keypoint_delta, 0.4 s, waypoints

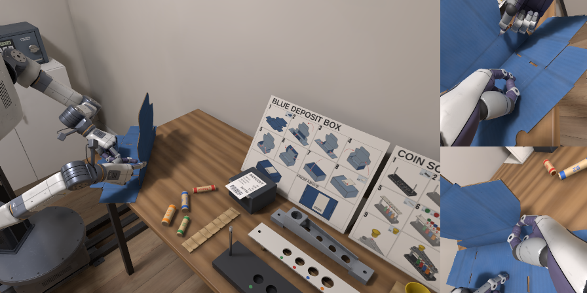R -337 705 892, -6 36 93, 95 31 -6, 0, tips 33 78 94, 29 109 122, 5 40 64, -10 38 59, -22 37 54. L -431 772 978, 16 99 -5, -95 17 26, 0, tips 33 -78 94, 29 -107 122, 5 -40 64, -10 -38 59, -22 -38 55. Base. Camera 1553, 0 58 81, 100 0 0

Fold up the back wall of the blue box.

R448531499510489506511485506i498490503m500500500r501500501l500500500 L502505500495500503495501502t500500500i501501500m500500500r500500500l500500500 B500500500
